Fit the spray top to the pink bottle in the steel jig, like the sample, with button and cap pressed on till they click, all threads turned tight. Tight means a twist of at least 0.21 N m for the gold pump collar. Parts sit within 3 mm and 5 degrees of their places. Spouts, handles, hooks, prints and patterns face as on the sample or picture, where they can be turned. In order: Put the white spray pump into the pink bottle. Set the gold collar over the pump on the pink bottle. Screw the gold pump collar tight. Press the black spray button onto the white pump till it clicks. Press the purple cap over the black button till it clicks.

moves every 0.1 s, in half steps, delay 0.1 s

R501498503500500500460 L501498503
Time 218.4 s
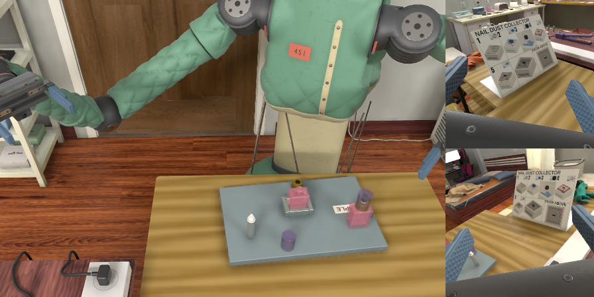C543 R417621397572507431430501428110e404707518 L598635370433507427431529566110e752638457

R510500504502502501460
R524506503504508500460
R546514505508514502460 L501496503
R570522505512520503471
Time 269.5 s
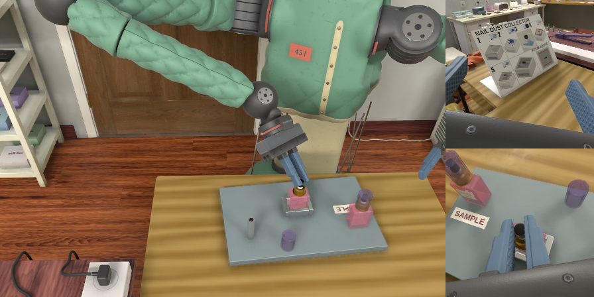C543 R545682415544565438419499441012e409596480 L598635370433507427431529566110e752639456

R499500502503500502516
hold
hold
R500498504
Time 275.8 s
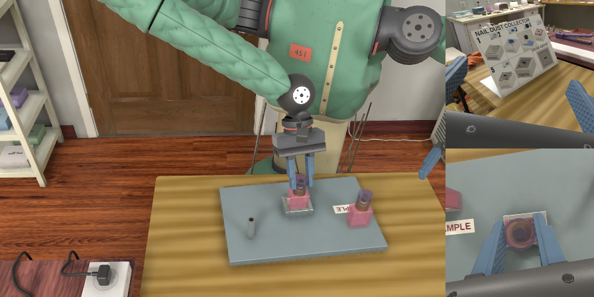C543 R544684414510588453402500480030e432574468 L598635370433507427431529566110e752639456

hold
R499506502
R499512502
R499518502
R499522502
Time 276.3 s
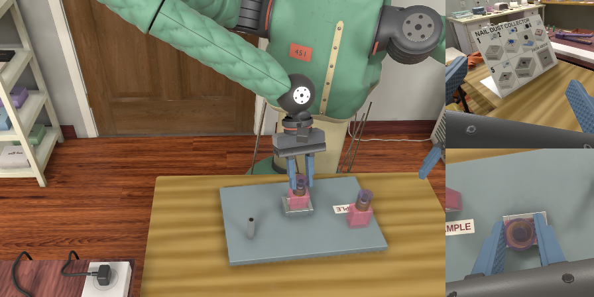C543 R544684414510587452402500480030e432574468 L598635370433507427431529566110e752639456

R499522502
hold
hold
R499516502e507508488
R499510502
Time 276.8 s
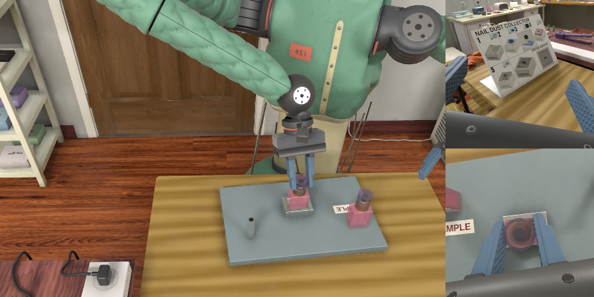C543 R544684414510587452402500480030e432575467 L598635370433507427431529566110e752639456

R499504502
R499500502500500500516
hold
hold
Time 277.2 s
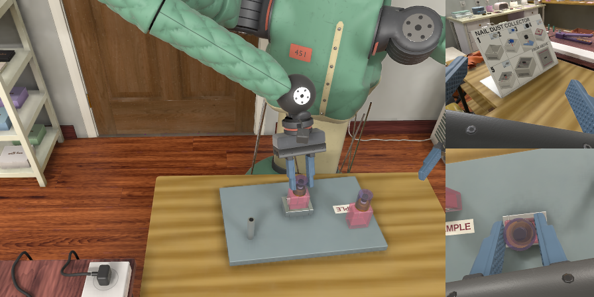C543 R544684414509588453402500480043e432574468 L598635370433507427431528566110e752639456

R500496504
R499492506
R497480512
R494466522e495478520
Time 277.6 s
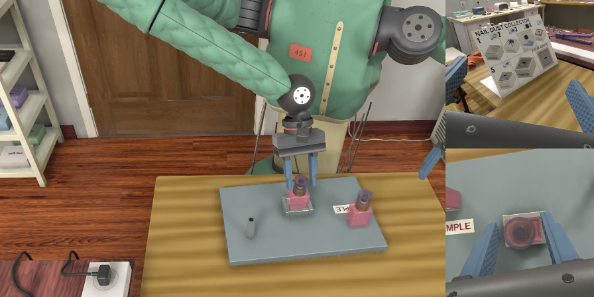C543 R544684414510588453402500480046e432574468 L598635370433507427431529566110e752639456

R491444537e489462540
R490426550e485456554
R489426552e482460557
R490438548e483468551
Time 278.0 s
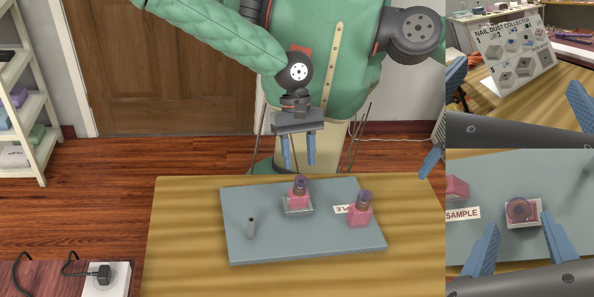C543 R542671422510587452402500480046e430567477 L598635370432507427431529566110e752639456

R491454534e489478538
R494470522e494488522
R497484512
R499494506
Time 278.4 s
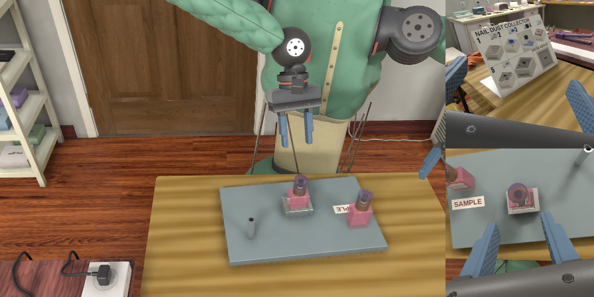C543 R541663428510587452402500480046e427561486 L598635370433507427431529566110e752639456

hold
hold
hold
hold
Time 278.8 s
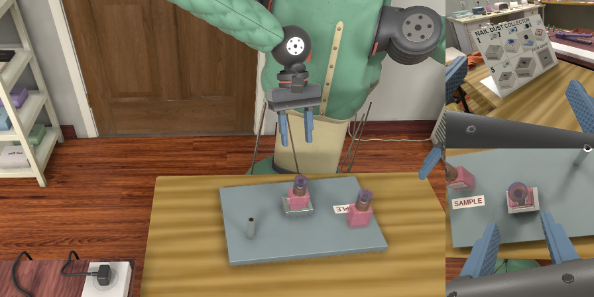C543 R541663428510588453402500480046e427560487 L598635370432507427431529566110e752639456

hold
hold
hold
hold
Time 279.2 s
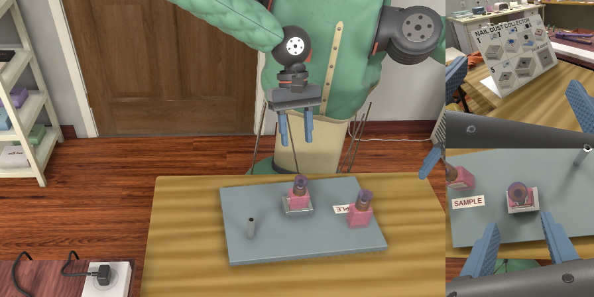C543 R541663429510588453402500480046e427560487 L598635370433507427431529566110e752639456

done
